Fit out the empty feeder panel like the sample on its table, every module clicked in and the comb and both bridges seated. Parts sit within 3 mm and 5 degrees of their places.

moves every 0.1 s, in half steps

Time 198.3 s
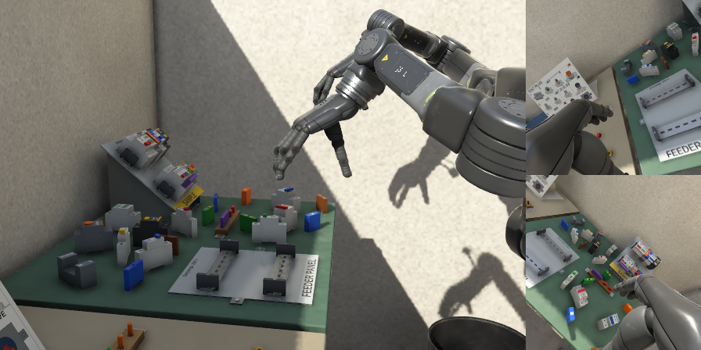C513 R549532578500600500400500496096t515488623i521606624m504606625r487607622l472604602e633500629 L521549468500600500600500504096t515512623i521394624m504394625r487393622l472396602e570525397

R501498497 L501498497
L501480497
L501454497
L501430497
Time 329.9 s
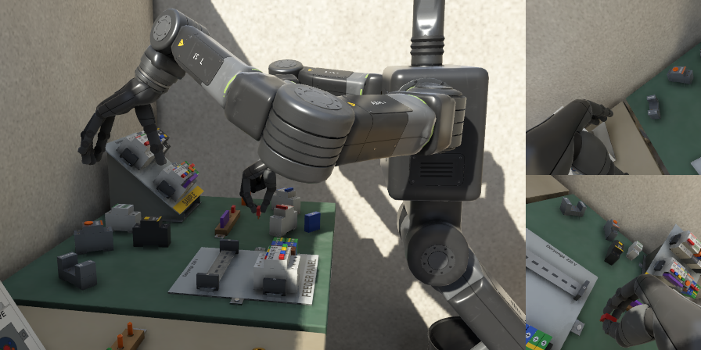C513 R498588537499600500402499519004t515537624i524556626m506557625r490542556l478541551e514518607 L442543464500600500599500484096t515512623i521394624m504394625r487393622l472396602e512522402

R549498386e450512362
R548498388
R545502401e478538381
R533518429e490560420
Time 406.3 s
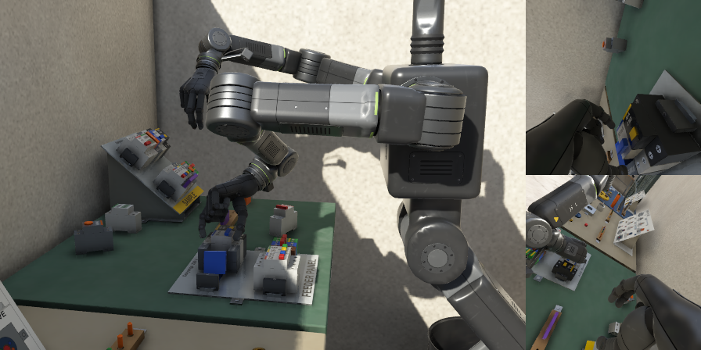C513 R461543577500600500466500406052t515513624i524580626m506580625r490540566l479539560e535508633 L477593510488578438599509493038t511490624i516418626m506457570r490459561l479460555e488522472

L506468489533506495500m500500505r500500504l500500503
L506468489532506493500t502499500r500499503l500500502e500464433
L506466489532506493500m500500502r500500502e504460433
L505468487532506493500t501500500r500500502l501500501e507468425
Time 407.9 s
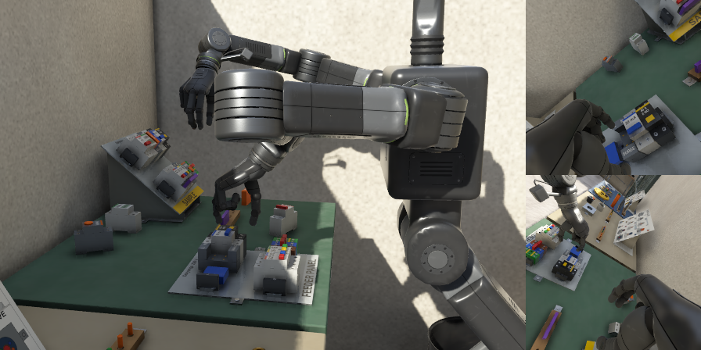C513 R461543577500600500466500406052t515513624i524580626m506580625r490540566l479539560e535509633 L485584506500600500599500484038t515490624i516417626m506457574r490459566l479461559e495517426

L494500485494500501500e503490501
L485502474484502503500e501484497
L476504464476502506500e500484500
L474510459472500505500e498488510
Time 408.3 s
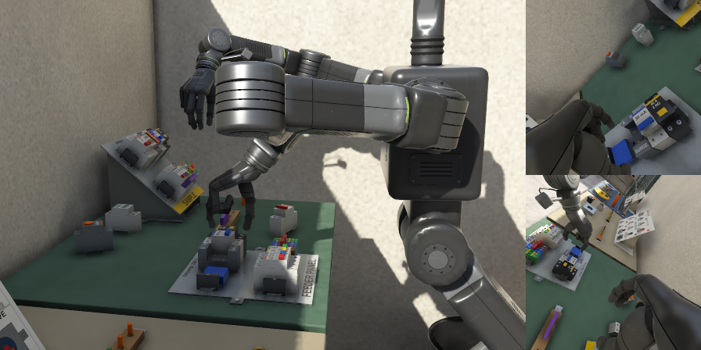C513 R461543577500600500466500406052t515513624i524580626m506580625r490540566l479539560e535509633 L481585500498599488599500483038t515490624i516417626m506457574r490459566l479461559e495515426

L474518459469500504500
L476534464469500504500
L484552478474502505500
L493564490480502504500
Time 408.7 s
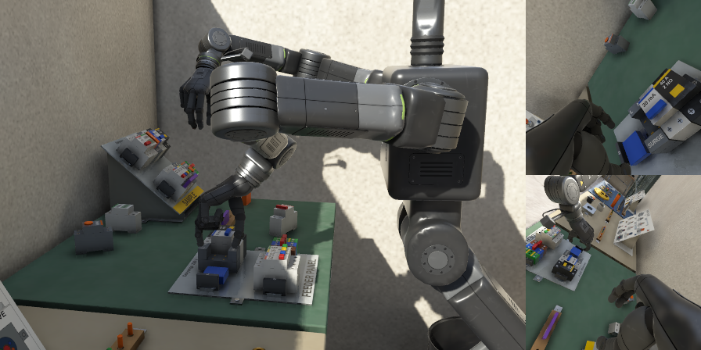C513 R461543577500600500466500406052t515513624i524580626m506580625r490540566l479539560e535509633 L477594494495595468598500483038t515490624i516417626m506457574r490459566l479461559e493516431

L501564497484500504500
L502554499488500503500e486530539
L503532501
hold
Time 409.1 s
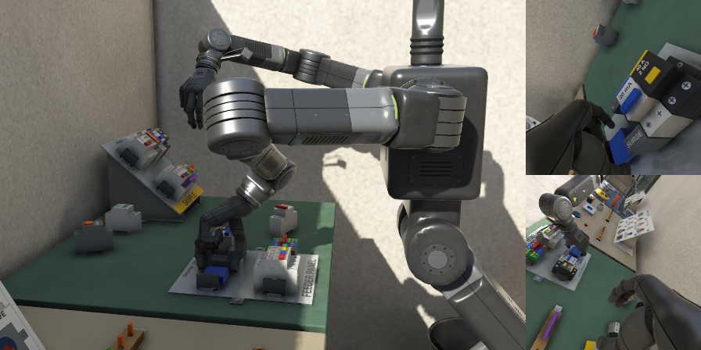C513 R461543577500600500466500406052t515513624i524580626m506580625r490540566l479539560e535509633 L477603494493592462598500482038t515490624i516417626m506457574r490459566l479461559e490522438

L504500498
hold
hold
L501508497500498500500
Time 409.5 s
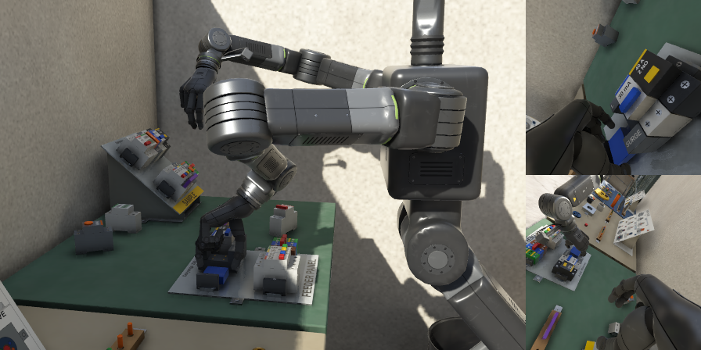C513 R461543577500600500466500406052t515513624i524580626m506580625r490540566l479539560e535509633 L477603493493592462598500483038t515490624i516417626m506457574r490459566l479461559e490523438

L501516497
L501518497
L499512498
L502506499
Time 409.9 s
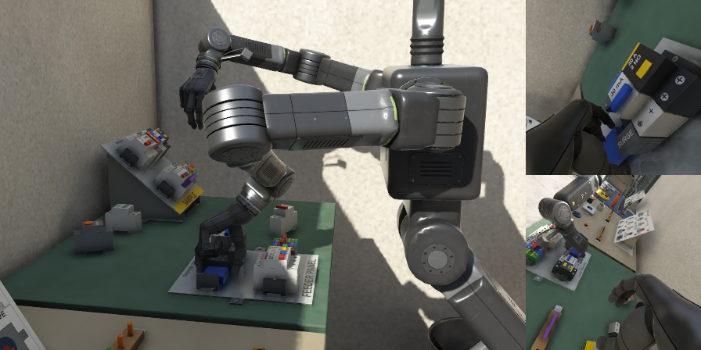C513 R461543577500600500466500406052t515513624i524580626m506580625r490540566l479539560e535509633 L476607493494592462599500483038t515490624i516417626m506457574r490459566l479461559e490525438

L502502499
hold
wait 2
Lt500495500i499504500
hold
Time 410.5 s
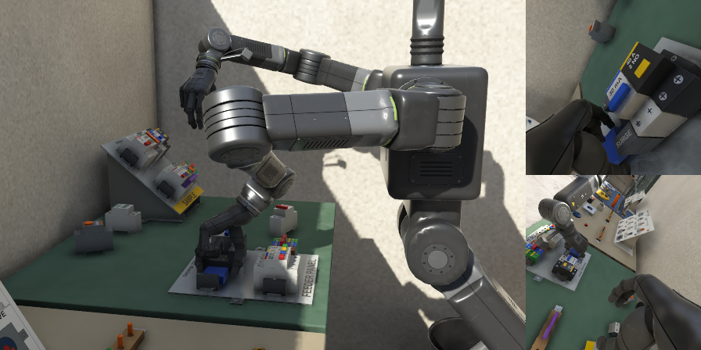C513 R461543577500600500466500406052t515513624i524580626m506580625r490540566l479539560e535509633 L476607493494592462599500483034t515487624i515419626m506457574r490459566l479461559e490525438

Li500504500
Lt500496500i500505500
Lt500496500i500506500
Lt500496500i500506500
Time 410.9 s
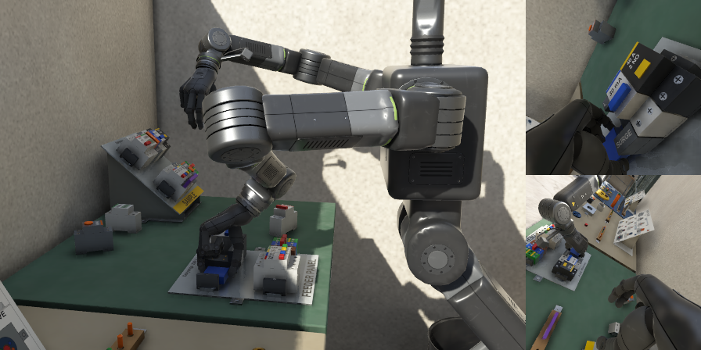C513 R461543577500600500466500406052t515513624i524580626m506580625r490540566l479539560e535509633 L476607493494592462599500483027t515483625i515425626m506457574r490459566l479461559e490525438

Lt500496500i500502500
Lt501496499i501506499
Lt501490499i501511498m500500497r500500497l500500498
Lt501486497i502516496
Lm500500497r500500497l501500497
Lt501484497i502515497m500500497r500500497
